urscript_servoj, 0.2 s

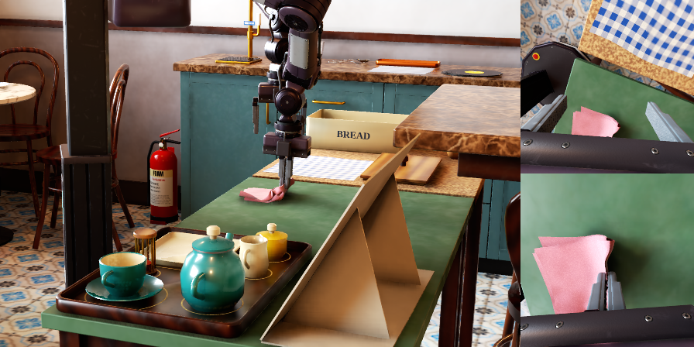R joints 67 23 -116 89 -53 -18 93, 368 -87 36, -3 2 -100, 87 -49 -4, 2. L joints 80 24 -111 100 -66 -14 57, 396 73 141, 0 0 -100, 96 -29 0, 110. Torso joints 899. Base. Camera -216 -2091 557, 24 94 -23, 97 -25 1
servoj([1.1700, 0.4070, -2.0280, 1.5469, -0.9320, -0.3149, 1.6198]) # right
rq_move(250) # right
servoj([1.3880, 0.4182, -1.9453, 1.7381, -1.1535, -0.2420, 1.0033]) # left
rq_move(0) # left
set_torso([0.899])
set_base([0.000, 0.000, 0.0000])

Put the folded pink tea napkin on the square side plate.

servoj([1.2187, 0.4756, -1.9832, 1.7223, -1.0302, -0.3724, 1.7876]) # right
rq_move(255) # right
servoj([1.3878, 0.4188, -1.9454, 1.7400, -1.1535, -0.2438, 1.0047]) # left
set_base([0.000, 0.000, -0.0002])
